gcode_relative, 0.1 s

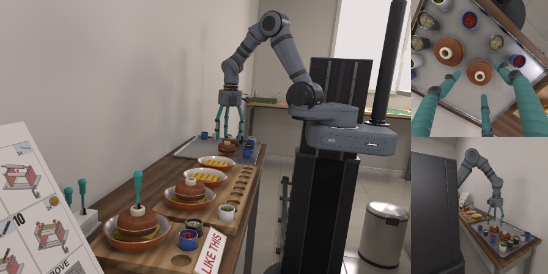R 10 -426 72, 0 0 -100, 17 99 0, 92. Base. Camera 1304 -192 359, -94 -24 -22, -26 96 5

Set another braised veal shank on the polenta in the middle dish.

G91 G1 X-0.2 Y0.0 Z-3.5
